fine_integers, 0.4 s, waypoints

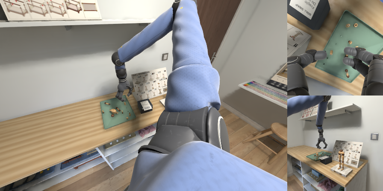R 597 -530 149, -1 -2 -100, 8 100 -2, 42, tips 0 -33 158, 15 32 160, -15 32 160. Base. Head -56 40. Camera 102 -79 724, 43 -63 -65, -83 -56 0
59738,-53032,14867,-1330,-31290,258,4194,0,-3285,15817,1517,3158,16029,-1517,3161,16019,0,0,0,-9806,6952

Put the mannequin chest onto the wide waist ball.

70036,-43004,8414,-733,-31437,28,4180,0,-3304,15821,1517,3169,16020,-1517,3199,16009,-1,-3,3,-9783,6954
